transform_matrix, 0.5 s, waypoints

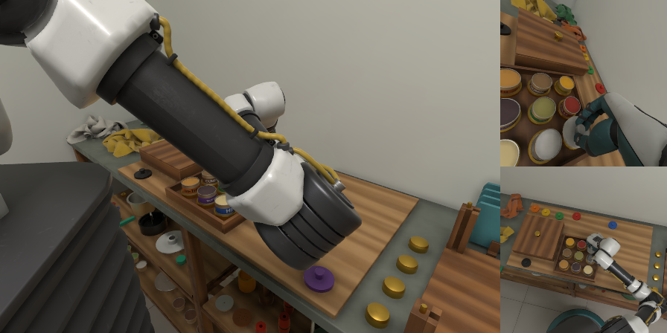R 423 -372 112, 0 0 -100, 100 7 0, 10, tips 15 34 124, 24 59 126, 6 58 125, -10 42 56, -22 42 51. Base. Camera -259 -351 456, 89 -1 -45, -3 -100 -3
matrix: -0.066 0.998 0.004 0.423 0.998 0.066 -0.004 -0.372 -0.004 0.004 -1.000 0.112; gripper: 0.010; thumb: 0.015 0.034 0.124; index: 0.024 0.059 0.126; middle: 0.006 0.058 0.125; ring: -0.010 0.042 0.056; little: -0.022 0.042 0.051
base: 0.000 0.000 0.000

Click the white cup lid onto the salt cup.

matrix: -0.068 0.998 0.004 0.386 0.998 0.068 0.002 -0.345 0.002 0.004 -1.000 0.112; gripper: 0.000; thumb: 0.017 0.048 0.120; index: 0.023 0.052 0.123; middle: 0.006 0.053 0.123; ring: -0.011 0.042 0.056; little: -0.021 0.041 0.052
base: 0.000 0.001 0.000
